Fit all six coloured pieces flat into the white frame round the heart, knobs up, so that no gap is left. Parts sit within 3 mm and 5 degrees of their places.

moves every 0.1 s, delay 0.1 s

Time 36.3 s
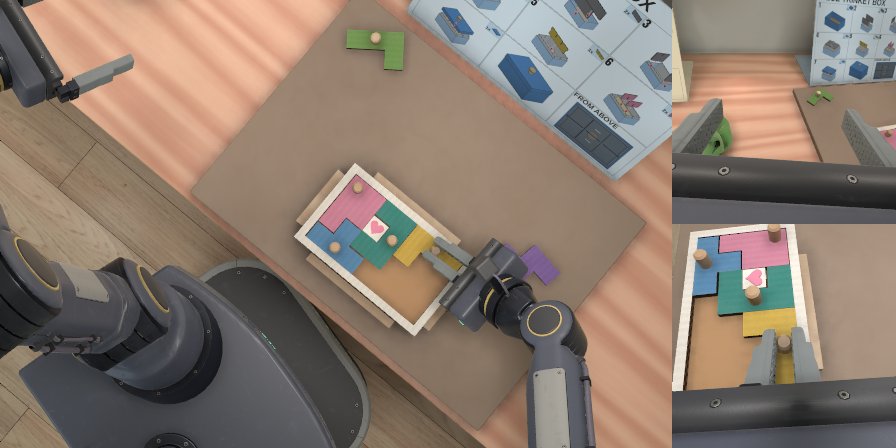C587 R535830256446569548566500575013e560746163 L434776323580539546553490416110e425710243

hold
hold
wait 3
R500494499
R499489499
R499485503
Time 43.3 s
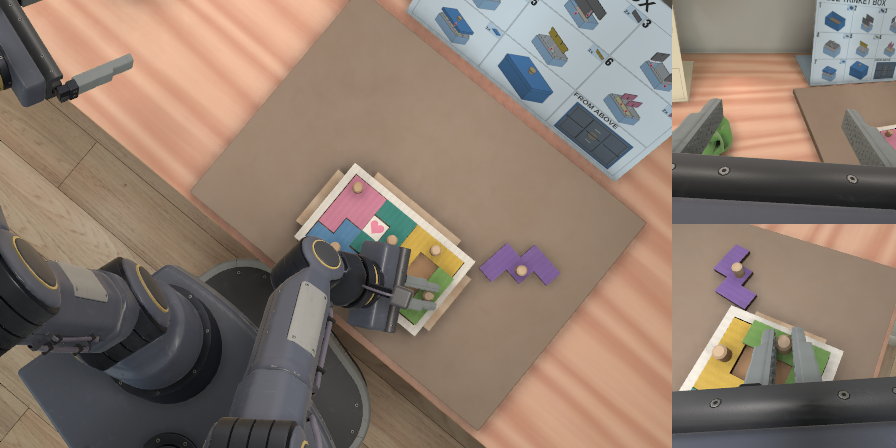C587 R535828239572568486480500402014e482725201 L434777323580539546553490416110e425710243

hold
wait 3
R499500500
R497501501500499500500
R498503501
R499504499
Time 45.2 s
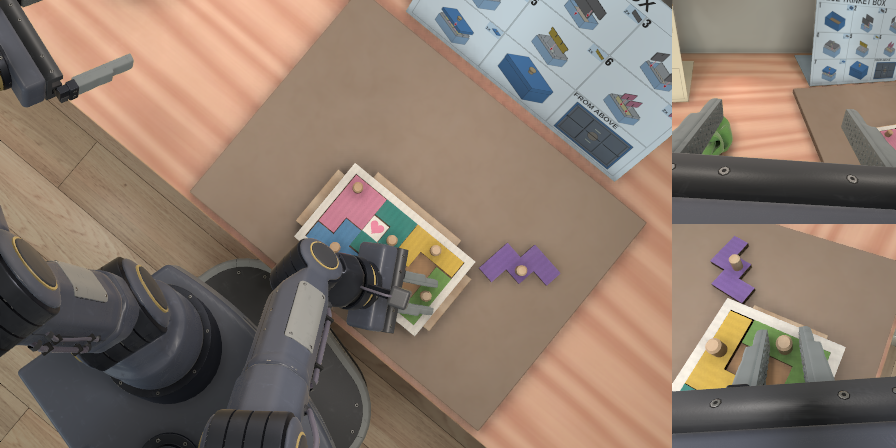C587 R534830239572568486481500402027e481726203 L434777323580539546553490416110e425710243

R500495499
R500489499
R501485499
R504486500500501500500
R514491504500505500500
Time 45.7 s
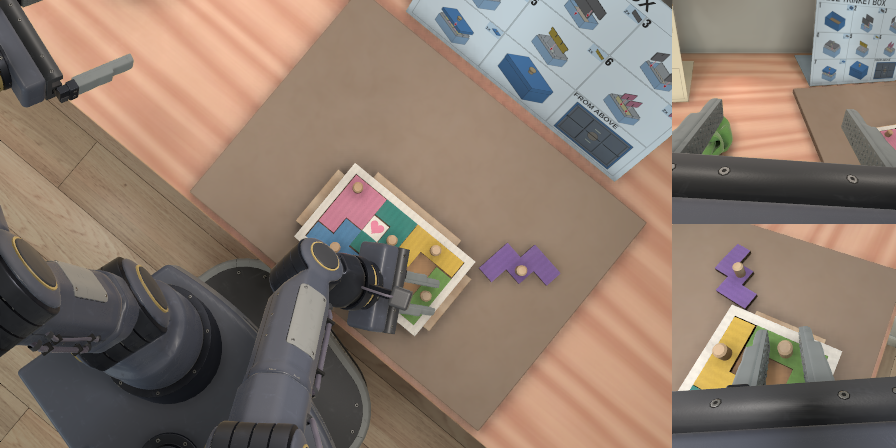C587 R535825240571569486481500402027e483724200 L434777323580539546553490416110e425710243

R526498508500510501500
R540505513500516502500
R550510516501519502500e531526532
R551515517501520502500e533531534
R545517515502517502500e533532530
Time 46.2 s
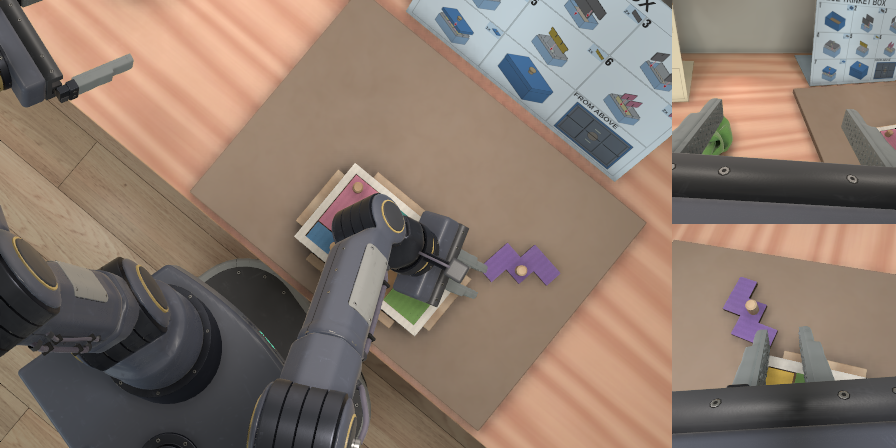C587 R553827246564570470458500409027e493730209 L434777323580539546553490416110e425710243

R533514510501512501500
R521510505501508500500
R509504503
R502501500501501500500
hold
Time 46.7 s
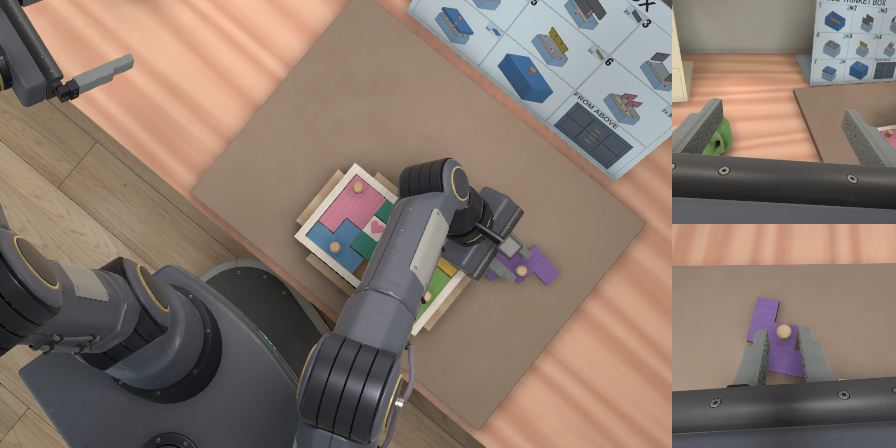C587 R565833250557572461443500418027e504742218 L434777323580539546553490416110e425710243

hold
R503503497
R506507495
R508511493
R509512493500500501483
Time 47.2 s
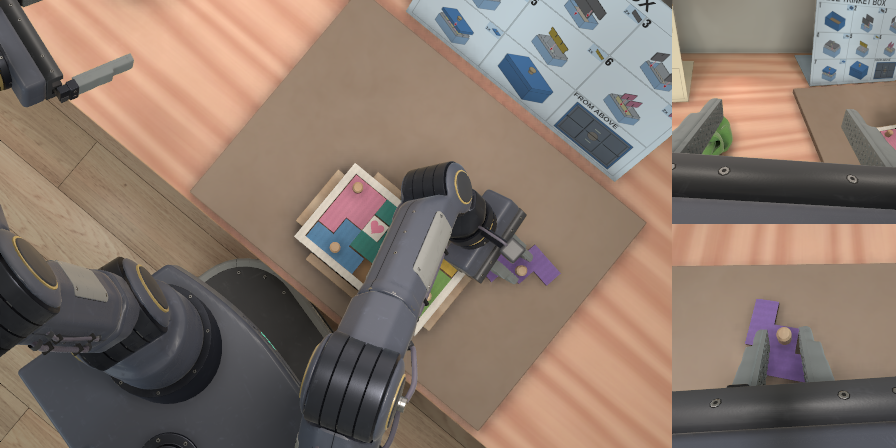C587 R567836249557572461443500418027e505743219 L434777323580539546553490416110e425710243

R506509494
R503505496
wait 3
R500500499500500500496
R500500499500500500504
hold
hold
R500495498
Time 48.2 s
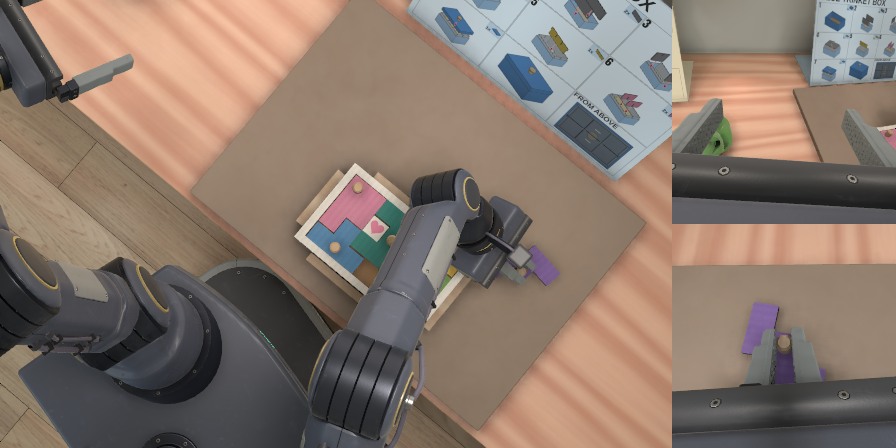C587 R569838247557572461443500418013e507744219 L434777323580539546553490416110e425710243

R500488498
R500476499501498500500
R498467499501496499500
R495466499500491499500
R492471500500485500500
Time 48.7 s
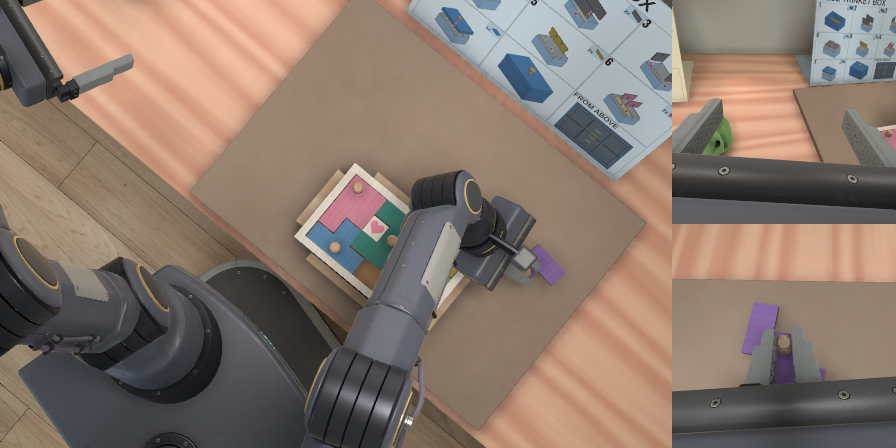C587 R568826247560572465449500414013e505736213 L434777323580539546553490416110e425710243

R490483500500479500500e486477478
R489491500500475500500e485479478
R488497501500472499500
R487498501500472500500
R486499501500472500500
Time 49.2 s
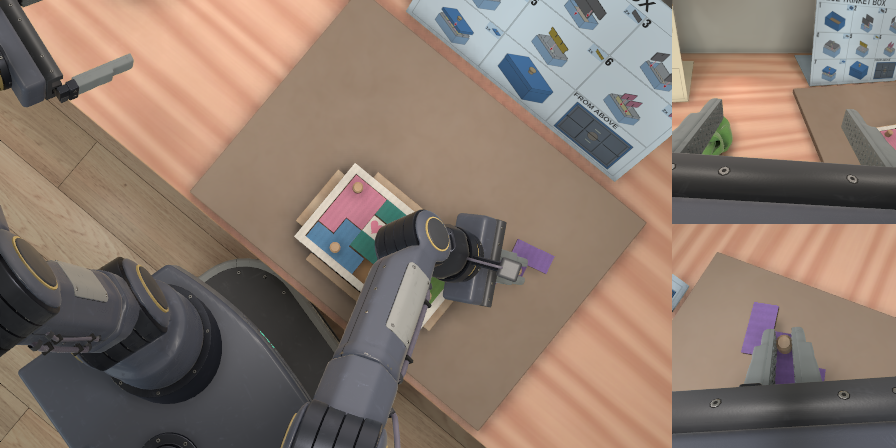C587 R562822248569572494491500400013e499725201 L434777323580539546553490416110e425710243

R486499500500472500500
R486500500500472500500
R486500501500472500500
R486500501500472500500
R486499501500471500500
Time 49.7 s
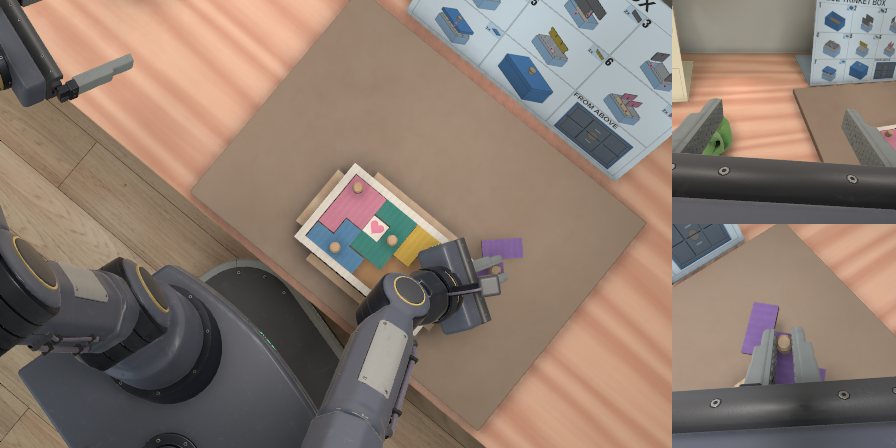C587 R555822249564572528540500408013e495718190 L434777323580539546553490416110e425710243

R486500500500472500500
R486501499500473500500e524492475
R486501499500473500500e542494468
R486499501500471500500e549497464
R485498501500471500500e546501466
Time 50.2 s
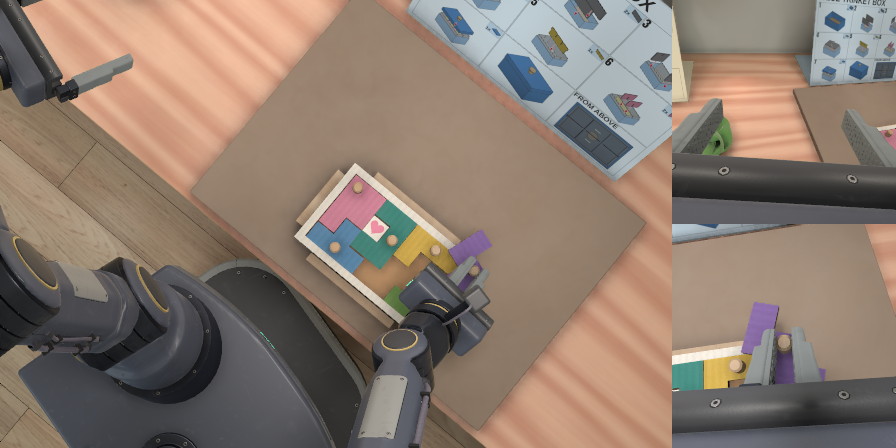C587 R549822249546572552575500434013e504715180 L434777323580539546553490416110e425710243

R484498501500471500500
R484498501501471500500
R485499500500471500500
R485499500500471500500
R485499500500471500500
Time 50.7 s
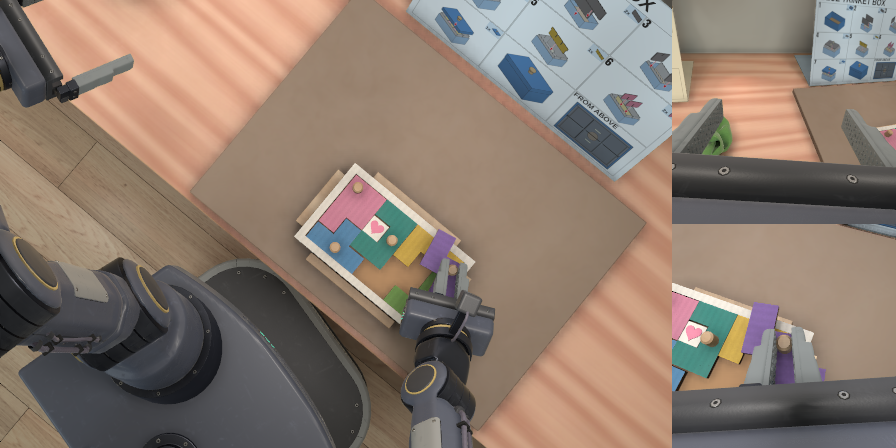C587 R540822250511573568599499484013e530719160 L434776323580539546553490416110e425710243

R485500500501471500500
R485499499501472500500
R485499499501472500500
R485499499500472500500
R485499499500472501500
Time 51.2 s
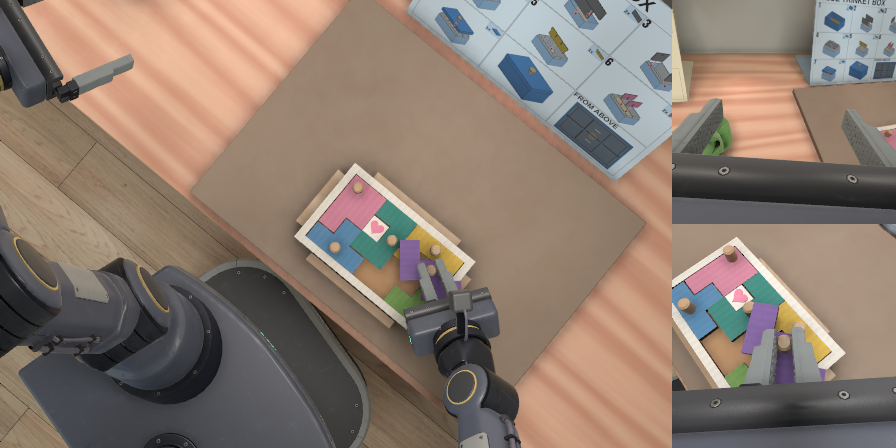C587 R532822250477572565594499535013e548732150 L434776323580539546553490416110e425710243

R484499499500471501500e526527500
R485500499500472500500e524527505
R485500498500472500500
R484499498500472500500
R485499498500473500500
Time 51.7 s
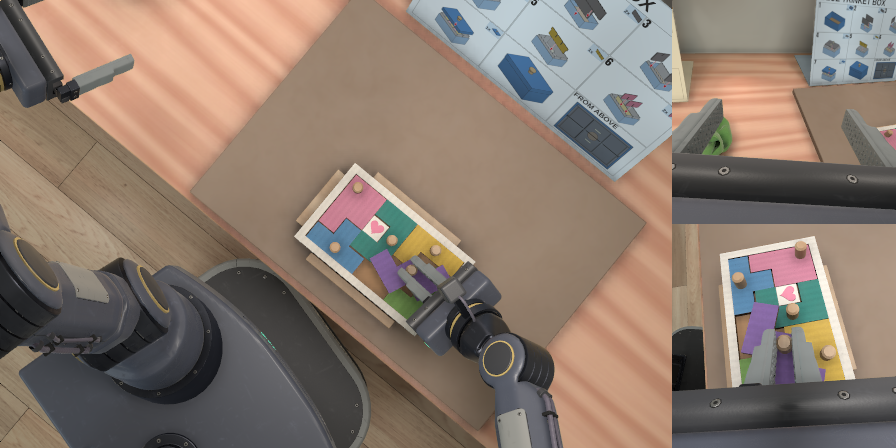C587 R524822250448572545565499576013e559745153 L434776323580539546553490416110e425710243

R488502498500478500500
R490504498500484500500
R494508499500490500500
R497513499500495500500
R499513499
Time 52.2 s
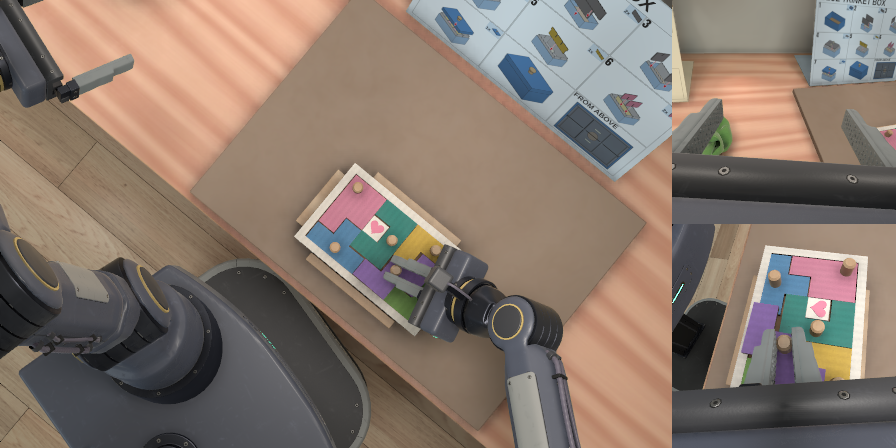C587 R521825249438572530543499590013e563751160 L434776323580539546553490416110e425710243

R499509499
R500504499
hold
hold
hold
R499499499502500500500
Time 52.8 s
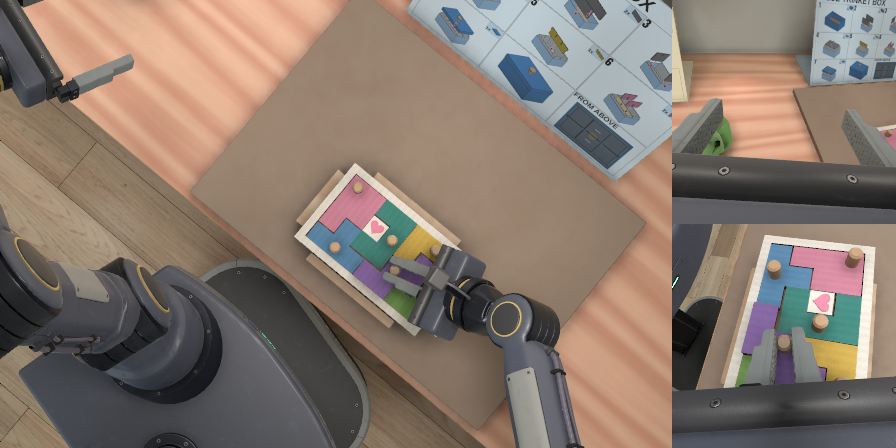C587 R521828249438572530543499590013e564752161 L434776323580539546553490416110e425710243

R500497500507499500500
R500498500509499501500
R500500499506500501500
R499502498
R500501498
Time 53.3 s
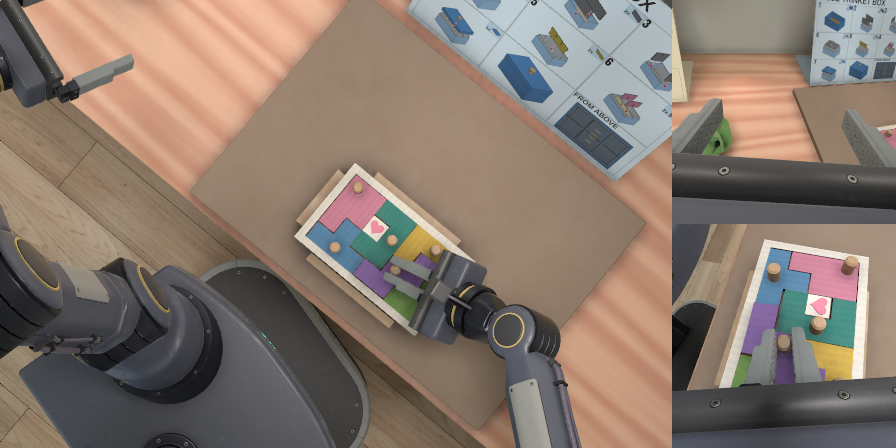C587 R521828249437569536543491590013e565755157 L434776323580539546553490416110e425710243

R500502498498500500500
R500503499494500499500
R499504501491500499500e497497515
R499503501493500499500
R499503500497500499514
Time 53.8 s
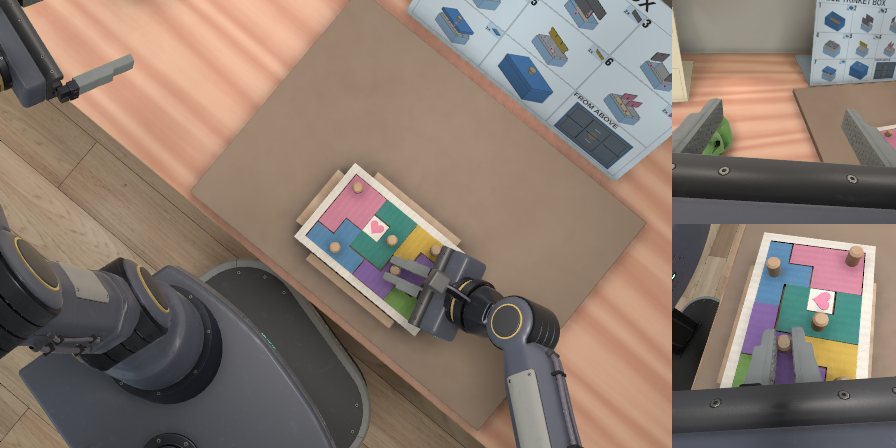C587 R521829249438572530543499590013e565754160 L434777323580539546553490416110e425710243

hold
R499500499
hold
hold
hold
R499492499
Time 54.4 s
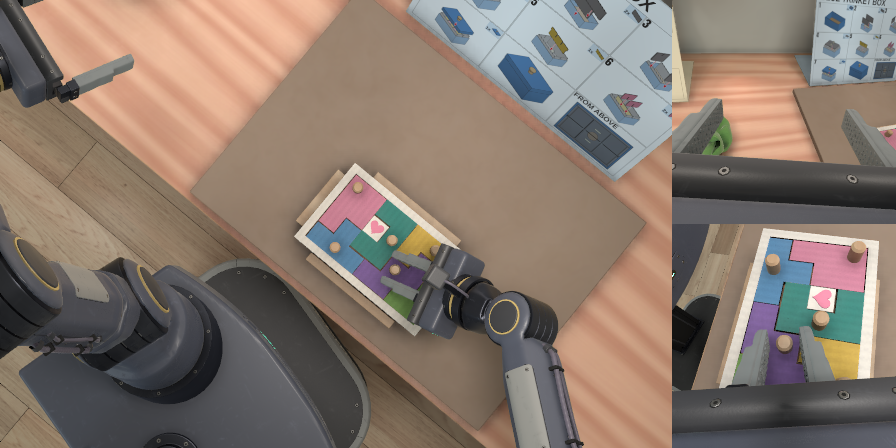C587 R521830249438573530543500590027e564754162 L434776323580539546553490416110e426710243

R499483498
R497469492
R495458483500500500540
R490454468500500500540e481471462
R486459456500500501540
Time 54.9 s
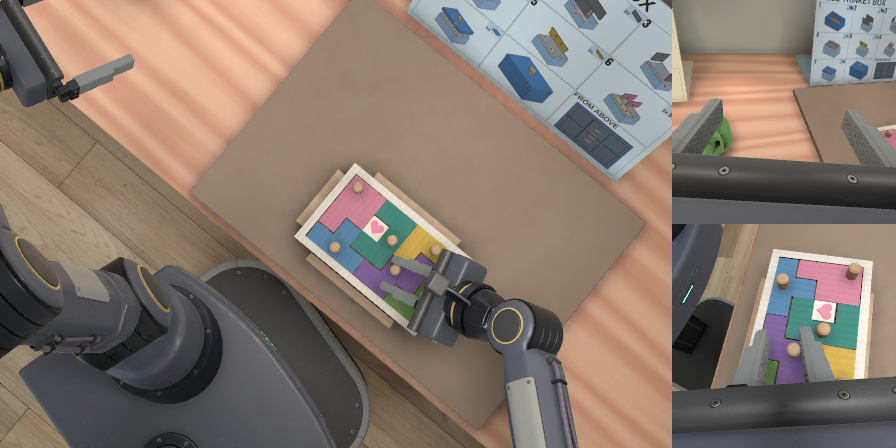C587 R519816245438573530543499590027e558743152 L434777323580539546553490416110e425710243

R483470449500500501540
R483480449500499500535
R487492461500499500500
R491497474
R496500488
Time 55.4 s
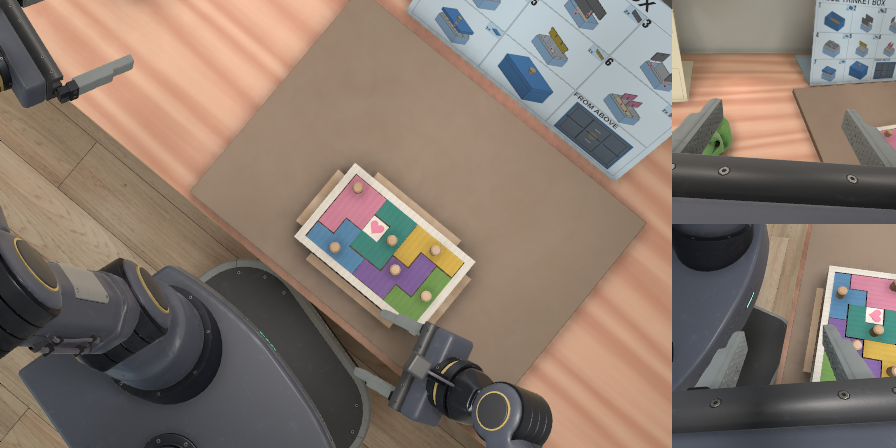C587 R512805223438573530543499590070e544732132 L434776323580539546553490416110e425710243

R498500495
hold
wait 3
R500500500
hold
hold
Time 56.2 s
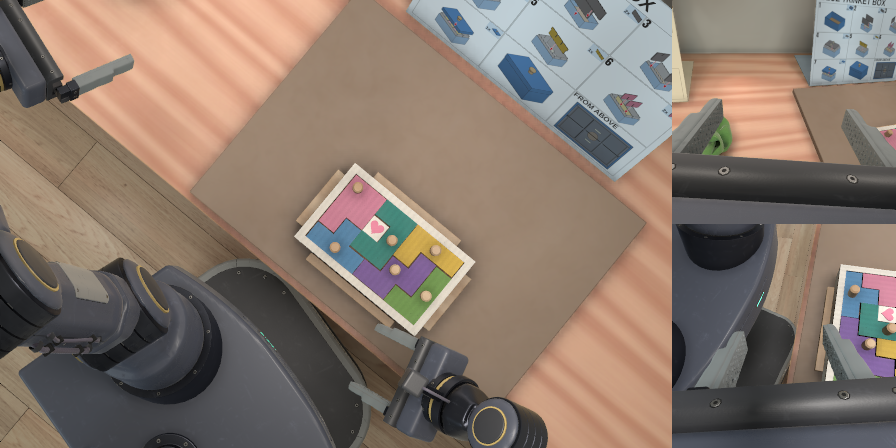C587 R511805221438573530542499591070e543732132 L434776323580539546553490416110e425710243

hold
hold
hold
hold
hold
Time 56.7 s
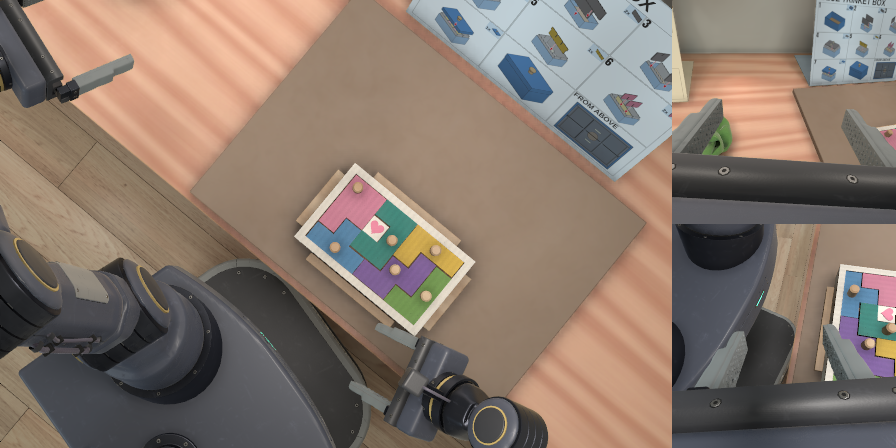C587 R511805221438573530542499591070e543732132 L434776323580539546553490416110e425710243

hold
hold
hold
hold
hold
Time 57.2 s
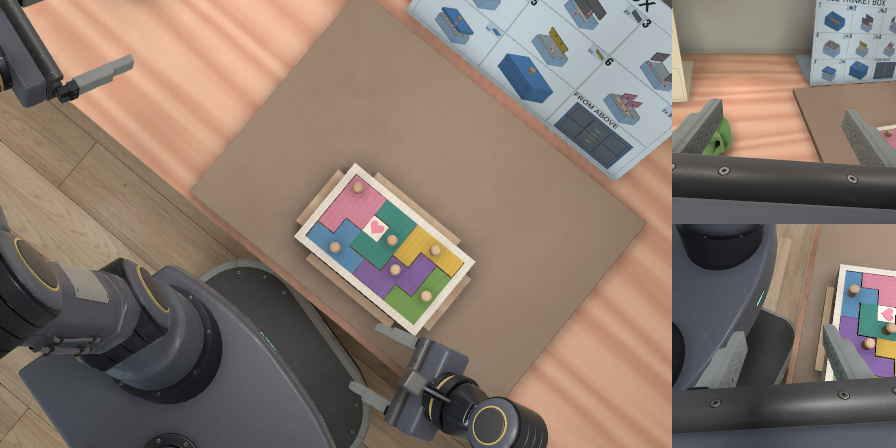C587 R511805221438573530542499591070e543732132 L434776323580539546553490416110e425710243

done
